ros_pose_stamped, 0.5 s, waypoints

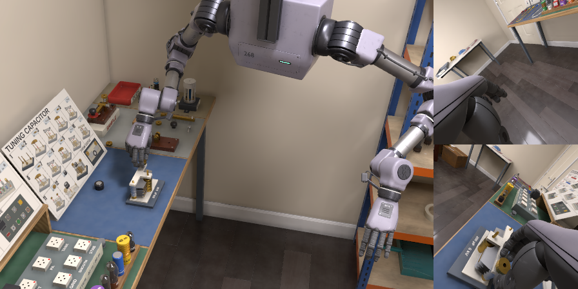R 281 -360 105, 0 -1 -100, 99 15 -1, 29, tips 15 24 124, 22 69 125, 5 69 125, -11 40 65, -27 38 59. L 328 449 126, 0 0 -100, -100 0 0, 96, tips 15 12 123, 26 -105 124, 5 -106 125, -16 -106 122, -40 -102 103. Base. Camera 1492 469 1158, -76 -34 -56, -43 90 4
right_pose: {position: {x: 0.2815, y: -0.3605, z: 0.1050}, orientation: {x: 0.652, y: 0.759, z: -0.005, w: 0.001}}
right_gripper: {position: 0.0294}
right_thumb: {thumb_x: 0.0152, thumb_y: 0.0244, thumb_z: 0.1240}
right_index: {index_x: 0.0224, index_y: 0.0688, index_z: 0.1250}
right_middle: {middle_x: 0.0050, middle_y: 0.0687, middle_z: 0.1252}
right_ring: {ring_x: -0.0113, ring_y: 0.0401, ring_z: 0.0655}
right_little: {little_x: -0.0271, little_y: 0.0378, little_z: 0.0589}
left_pose: {position: {x: 0.3279, y: 0.4488, z: 0.1262}, orientation: {x: 0.707, y: -0.707, z: 0.000, w: 0.001}}
left_gripper: {position: 0.0960}
left_thumb: {thumb_x: 0.0150, thumb_y: 0.0120, thumb_z: 0.1231}
left_index: {index_x: 0.0259, index_y: -0.1054, index_z: 0.1244}
left_middle: {middle_x: 0.0050, middle_y: -0.1062, middle_z: 0.1253}
left_ring: {ring_x: -0.0161, ring_y: -0.1063, ring_z: 0.1217}
left_little: {little_x: -0.0397, little_y: -0.1020, little_z: 0.1032}
base: {forward: 0.0000, left: 0.0000, turn_left: 0.000}

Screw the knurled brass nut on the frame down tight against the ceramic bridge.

right_pose: {position: {x: 0.2805, y: -0.3619, z: 0.1039}, orientation: {x: 0.224, y: 0.975, z: 0.000, w: -0.001}}
right_gripper: {position: 0.0298}
right_thumb: {thumb_x: 0.0153, thumb_y: 0.0241, thumb_z: 0.1240}
right_index: {index_x: 0.0224, index_y: 0.0690, index_z: 0.1250}
right_middle: {middle_x: 0.0050, middle_y: 0.0689, middle_z: 0.1253}
right_ring: {ring_x: -0.0114, ring_y: 0.0402, ring_z: 0.0662}
right_little: {little_x: -0.0272, little_y: 0.0380, little_z: 0.0588}
left_pose: {position: {x: 0.3283, y: 0.4491, z: 0.1264}, orientation: {x: 0.707, y: -0.707, z: 0.000, w: 0.000}}
base: {forward: 0.0000, left: 0.0001, turn_left: 0.000}
